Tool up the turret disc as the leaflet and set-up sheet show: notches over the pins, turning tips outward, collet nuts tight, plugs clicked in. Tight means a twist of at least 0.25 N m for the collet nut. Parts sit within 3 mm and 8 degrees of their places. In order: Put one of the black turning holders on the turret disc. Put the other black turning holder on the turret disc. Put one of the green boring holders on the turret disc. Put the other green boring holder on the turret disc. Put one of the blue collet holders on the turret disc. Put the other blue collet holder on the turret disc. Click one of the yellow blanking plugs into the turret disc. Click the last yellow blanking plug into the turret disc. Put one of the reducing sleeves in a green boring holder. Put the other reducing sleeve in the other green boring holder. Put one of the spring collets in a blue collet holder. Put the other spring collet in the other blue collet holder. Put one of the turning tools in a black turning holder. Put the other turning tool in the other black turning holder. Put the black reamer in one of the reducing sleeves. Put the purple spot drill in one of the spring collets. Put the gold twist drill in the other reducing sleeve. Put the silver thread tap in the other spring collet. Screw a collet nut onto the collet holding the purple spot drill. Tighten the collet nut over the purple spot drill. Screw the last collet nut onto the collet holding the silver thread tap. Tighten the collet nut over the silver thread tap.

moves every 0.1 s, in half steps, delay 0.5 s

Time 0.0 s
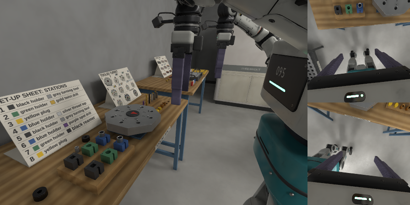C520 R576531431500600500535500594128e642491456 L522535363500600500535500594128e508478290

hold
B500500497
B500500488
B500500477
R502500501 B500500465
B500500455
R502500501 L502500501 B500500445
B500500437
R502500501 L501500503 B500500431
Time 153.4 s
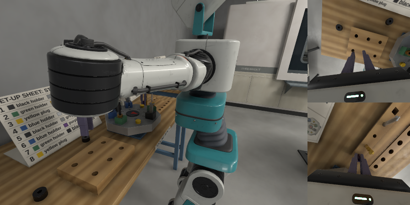C520 R485601521500600500600500509011e555519544 L444571371500600500503500600030e478510304

R496452494500496500500
R489404486500492500500
R480392468500492500500
R471406453500492500500e458456480
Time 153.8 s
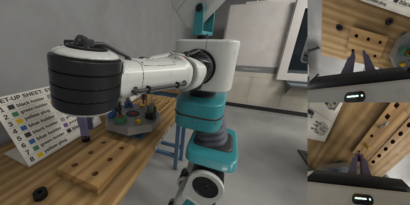C520 R485593521500600500600500509011e556516545 L444571371500600500503500600030e478510304

R458424434500492500500e443458471
R450442419500492500500e430464460
R444464409500490500500
R441480405500490500500
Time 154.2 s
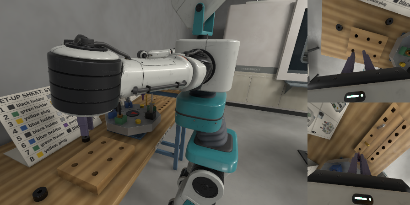C520 R484580518500600500599500513011e555512544 L444571371500600500503500600030e478510304

R439490405500492500500
R439494405499492502500
R440496403499490502500
R440498403499490502500
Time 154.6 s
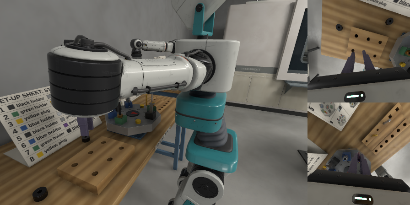C520 R473564500501600501598499520011e539502535 L444571371500600500503500600030e478510304

R440500403499492502500
R441504405499492502500
R443516411501492503500
R449526420501492503500
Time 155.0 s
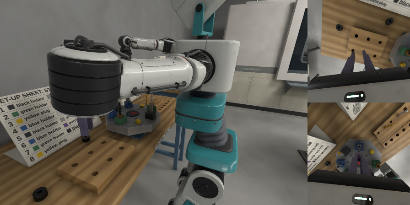C520 R460562479501600501596499527011e522501519 L444571371500600500503500600030e478510304

R470520452
R489508486
hold
hold
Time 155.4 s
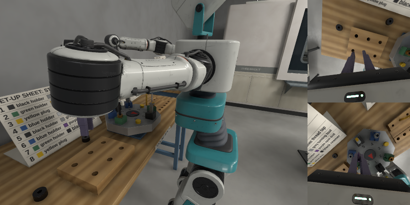C520 R449563460502600500595498532011e512501504 L444571371500600500503500600030e478510304

hold
hold
R501506498
R501512498499500502500
